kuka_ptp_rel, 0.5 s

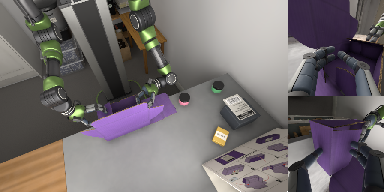R joints 5 -11 96 10 -71 -98, 432 -128 83, 18 75 -64, -17 66 73, 69, tips 0 -43 145, 12 44 146, -12 43 147. L joints 14 6 39 82 -98 -50, 465 82 90, 68 -73 4, -73 -68 -5, 6, tips 0 13 145, 12 -12 146, -12 -9 146. Torso joints 725. Base. Camera 847 -5 753, -54 15 -83, 38 92 -8

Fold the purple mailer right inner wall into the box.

R: PTP_REL {A1 -9.65, A2 -3.21, A3 1.28, A4 -16.68, A5 6.17, A6 16.25}
R: GRIP(53.3)
R: SET_thumb({thumb_x 0.0, thumb_y 4.3, thumb_z 0.6})
R: SET_index({index_x 0.0, index_y -6.8, index_z 0.1})
R: SET_middle({middle_x 0.0, middle_y -6.8, middle_z -0.1})
L: GRIP(7.4)
